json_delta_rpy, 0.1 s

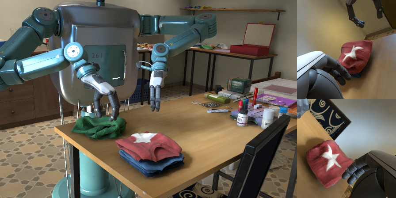R 494 -154 128, 9 3 -100, 93 36 9, 45, tips 15 17 124, 21 77 126, 4 77 125. L 455 61 119, 10 -6 -99, -83 54 -11, 44, tips 15 -17 124, 21 -76 125, 4 -77 125. Base. Camera 1288 -515 440, -80 53 -28, 54 84 4

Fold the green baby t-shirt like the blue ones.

{"left": {"position": {"x": -1.7, "y": 1.1, "z": 0.7}, "rotation": {"roll": 0.2, "pitch": 0.2, "yaw": 0.0}}}
